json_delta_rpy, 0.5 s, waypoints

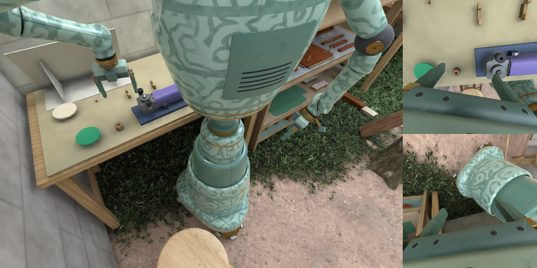R -23 -343 644, 11 44 -89, -53 78 32, 110. L 225 347 906, 0 0 -100, -11 -99 0, 109. Base. Camera -481 254 1408, 60 -21 -77, -34 -94 -1

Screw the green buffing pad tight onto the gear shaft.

{"right": {"position": {"x": -0.1, "y": -0.2, "z": -0.1}}, "left": {"position": {"x": -24.5, "y": 50.8, "z": -19.6}, "rotation": {"roll": -0.1, "pitch": 0.0, "yaw": 33.4}}, "base": {"forward": -0.1, "left": 0.1, "turn_left": 0.0}}
